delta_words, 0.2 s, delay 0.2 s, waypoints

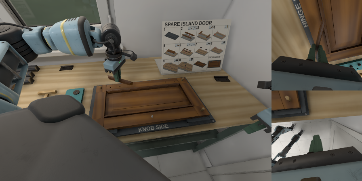R 389 349 130, -1 100 0, 96 1 28, 0. L -93 358 399, -1 100 0, -37 -1 -93, 11. Base. Head 34 49. Camera 439, 0 75 66, 100 0 0

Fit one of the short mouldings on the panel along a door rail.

R right 0 L right 175 up 2 near 30 cw 30 tipright 1 close 11 B500500500
